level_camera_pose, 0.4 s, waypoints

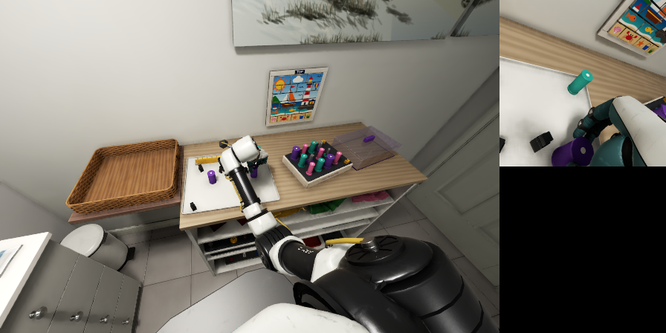R 20 575 540, 0 100 0, 41 0 91, 27, tips 15 25 125, 24 67 126, 6 68 126, -10 40 61, -21 40 55. Base. Head -29 46. Camera 640, 0 73 69, 100 0 0
R505644385500600500541500591027t500500500i500500500m500500500r500500500l500500500 B500500500 E500500

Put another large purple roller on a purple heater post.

R517629388500600500539500592013t501512497i499494498m500494498r500501496l500500498
